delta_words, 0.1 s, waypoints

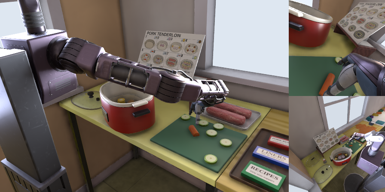R 179 539 878, -27 96 -5, -15 1 99, 54, tips 12 -6 105, 12 84 105, 5 36 62, -8 34 55, -18 33 50. Base. Camera 628, -3 43 90, 100 8 0

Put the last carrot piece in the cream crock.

R right 4 down 15 near 3 tipaway 0 open 1t500500500i500499500m500500500r500500500l500500500
